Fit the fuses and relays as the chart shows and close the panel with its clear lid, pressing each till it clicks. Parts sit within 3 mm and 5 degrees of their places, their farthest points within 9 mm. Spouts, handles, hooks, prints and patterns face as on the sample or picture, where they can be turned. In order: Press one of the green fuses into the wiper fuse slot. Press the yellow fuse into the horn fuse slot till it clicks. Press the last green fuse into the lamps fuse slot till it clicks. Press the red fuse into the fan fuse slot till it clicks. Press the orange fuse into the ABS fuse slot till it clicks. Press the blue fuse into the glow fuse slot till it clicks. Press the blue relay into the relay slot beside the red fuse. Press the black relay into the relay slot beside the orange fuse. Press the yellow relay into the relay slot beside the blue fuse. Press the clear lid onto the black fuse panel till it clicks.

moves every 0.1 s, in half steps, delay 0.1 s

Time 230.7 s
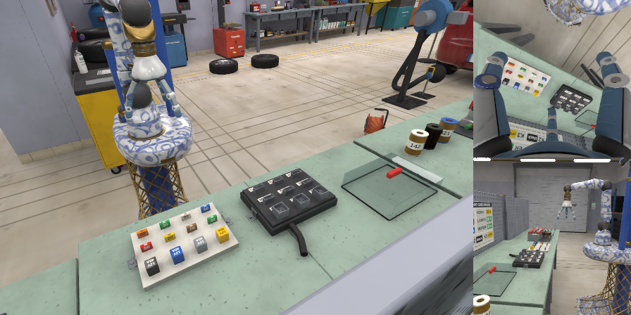C534 R438569430500600500589500546142t500418647i571541647m429541647e397500500

hold
R494502498500508500500t500506500i495497500m505497500
R485508494500518500500t500512500i490494500m510494500
R475514487500526500500i490494500m510494500
R463520480500530500500t500509499i491495499m509495499
R452528475500532500500t500506500i491495500m509495500
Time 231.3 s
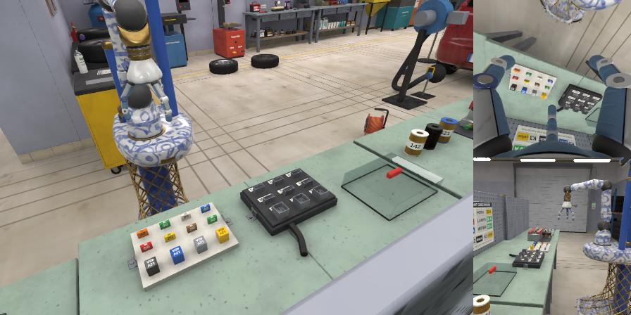C534 R434571428500600500595500532124t500430647i561535647m439535647e397500500

R444532472500532500500t500505500i490495500m510495500
R439534470500534500500t500506500i490494500m510494500
R439534470499536502500t500507500i490494500m510494500
R439534470499536502500t500508500i490494500m510494500
R437534469500536500500t500508500i490494500m510494500
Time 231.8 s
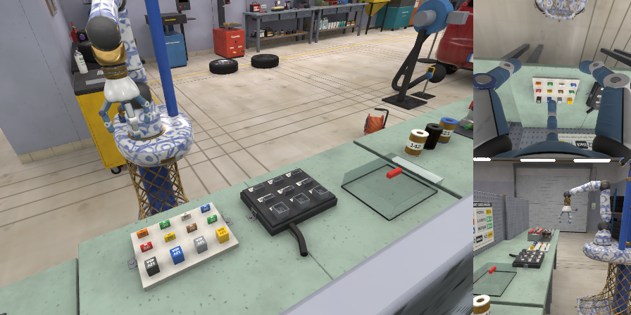C534 R418581420500600500600500500097t500439647i547527647m453527647e397500497

R437534469500536500500t500508500i490494500m510494500
R439534470499536502500t500508500i490494500m510494500
R439536470499538502500t500509500i489494500m511494500
R440536468499538502500t500509500i489494500m511494500
R440534468499536502500t500512500i489494500m511494500
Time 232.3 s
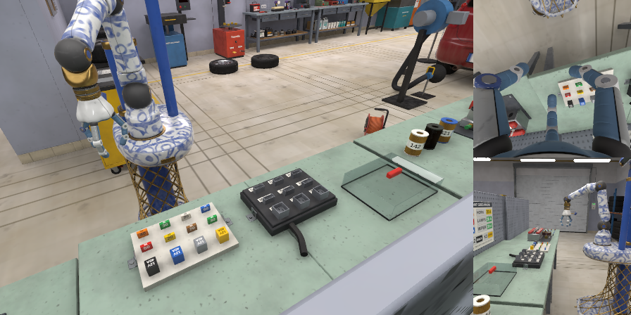C534 R401591411500600500593500464066t500452647i532519647m468519647e397501489

R439534470499536502500t500512500i489494500m511494500
R441538471497538501500t500512500i495497500m505497500
R446542473498536499500t500512500i495497500m505497500
R451552477500534500500t500512500
R460560481499534502500t500505499i491495497m509495497
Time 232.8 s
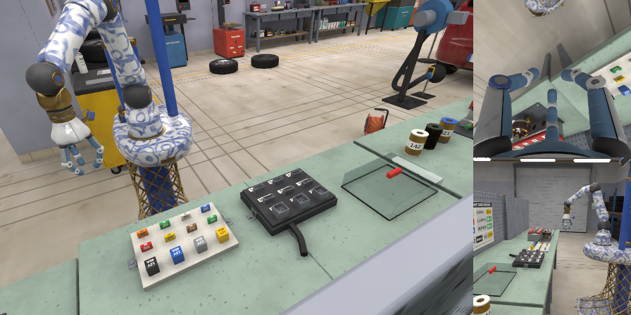C534 R385602403501600500575500434037t500470647i521512647m479512647e396504477

R473560486499534502500t500516493i477487487m523487487
R486554492499532502500t500502499i499499499m501499499
R493544497499528502500t500501502i507504503m493504503
R496530498498528499500t500495504
R498516499498520499500i507504503m493504503
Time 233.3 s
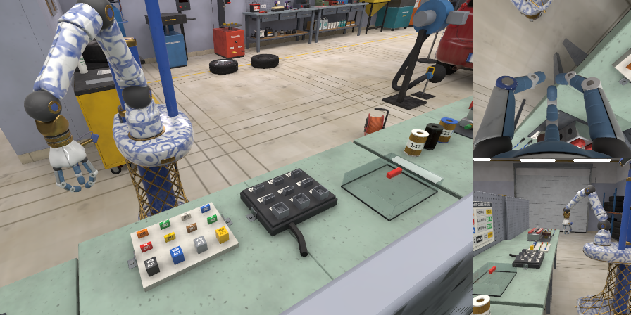C534 R379617400500600500552500414023t500478646i515509645m485509645e397508466

R500506500500508500500
R502500501
hold
hold
B502502500
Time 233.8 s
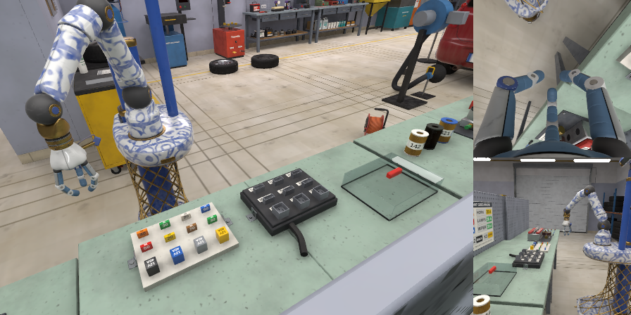C534 R379618400500600500546500411029t500477647i519511647m481511647e397509464

B506508500
B511517500
B517525501
B523532501
B527538501
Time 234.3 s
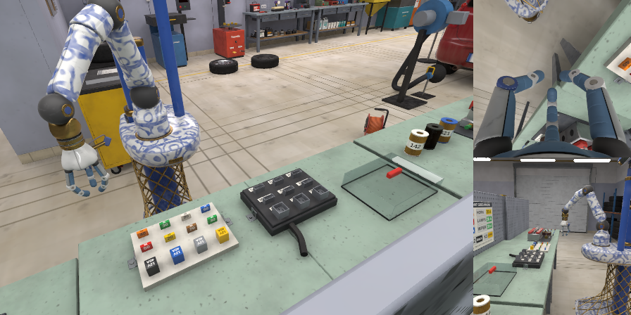C534 R387618399500600500546500411029t500477647i519511647m481511647e405509463

B531544501
B534548502
B536551502
B537553501
B538555501
